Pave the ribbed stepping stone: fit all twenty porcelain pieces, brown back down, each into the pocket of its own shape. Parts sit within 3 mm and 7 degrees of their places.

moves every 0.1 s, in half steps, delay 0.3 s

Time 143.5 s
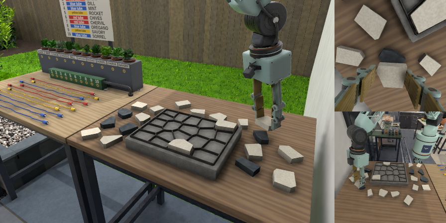C527 R582592431523597507472500596066e470435404

R401486515499550507500
R401490515498550506500
R402494513498548506500
R410500512498544506500
R424508511499538504500
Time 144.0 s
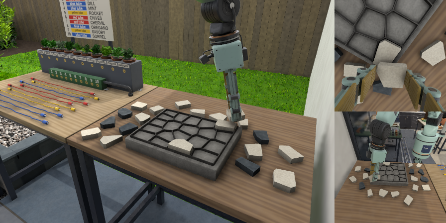C527 R554587435522597497519499598066e456419412

R452516508499524504500
R476518504499512504500
R492514501499506504500
R498506499
hold
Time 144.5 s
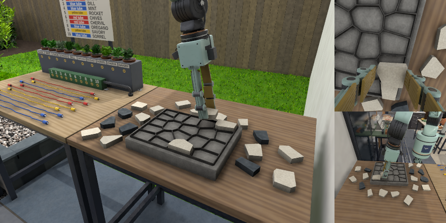C527 R535588439520598490550499587066e450414418

hold
R502512501
R503526500
R503528500
R501518498
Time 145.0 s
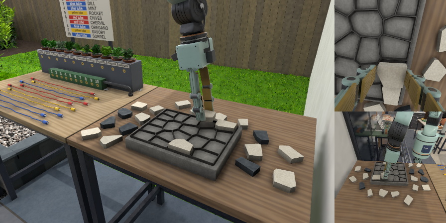C527 R534589439518598489551500586066e451416419

R500510500
R500510500500500500510
R500504500500500500508
R500500500
hold
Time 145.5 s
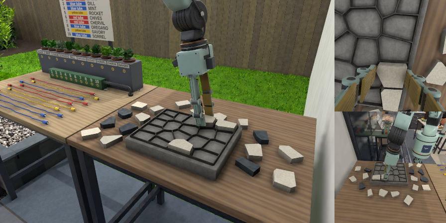C527 R535596438518598489551500586066e454419420

hold
hold
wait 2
R500484500
R503464497499500502507
R517444485500492503500
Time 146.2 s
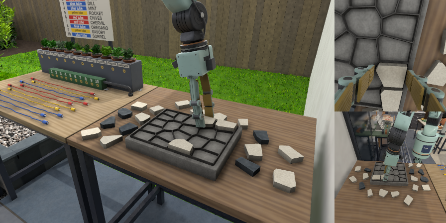C527 R535596438518598489551500586074e454419420

R537440471503484505500
R557460451505476509500
R572486440504470511500
R582512433506466512500
R585526430506464512500
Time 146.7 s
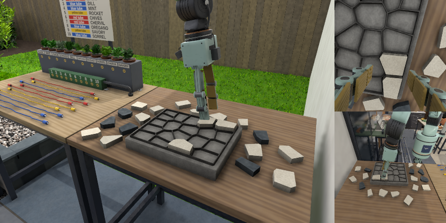C527 R540584434516598492544500590081e453414411

R586540428504464511500
R584554431502466510500
R571558441502472507500
R557560451499476504500
R536550468499484502500
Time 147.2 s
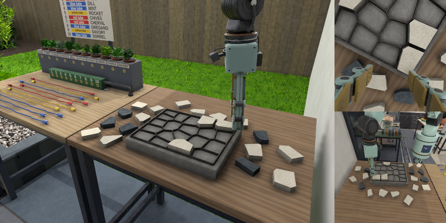C527 R562589415504600499512500599081e471433396

R520538485500492497500
R506522492
R501506498498500496500
hold
hold
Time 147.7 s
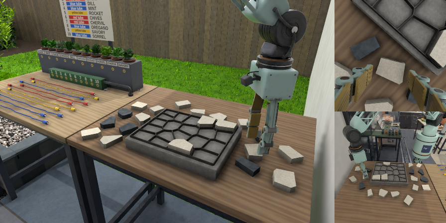C527 R573602406499600500496500600081e479448391

R500514500
R499526502
R499526502
R500514500500500500477
R500506500
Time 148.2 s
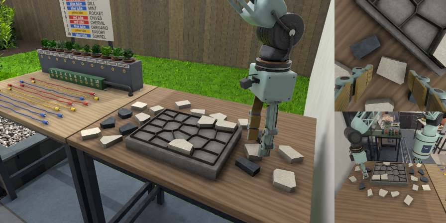C527 R573604406500600500496500600081e480449392

R500506500
hold
hold
hold
R500484500
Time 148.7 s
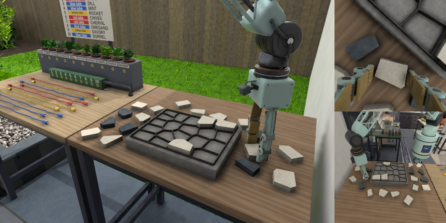C527 R573607406500600500496500600068e480451392

R500464500500498500500
R493436505500490500500
R486422511500478500500
R467426525499452502500
R451444538499426502500
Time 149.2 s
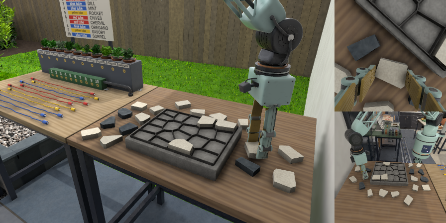C527 R573602406500600500494500600068e478446392

R445464546499414502500
R444474544499412504500
R445484543499414504500
R445492543500414503500
R445494543500414503500
